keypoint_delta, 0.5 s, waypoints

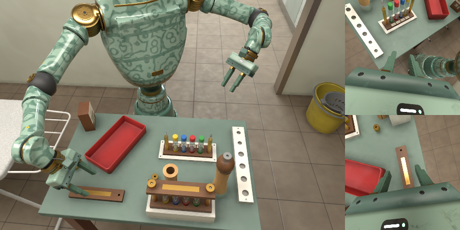R -297 720 352, 52 85 -5, -11 1 -99, 65. L 202 636 709, -49 77 -41, -63 0 77, 33. Base. Camera 808, -2 75 66, 100 3 0

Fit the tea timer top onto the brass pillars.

R513570495493504500495503500 L500500500 B500500500
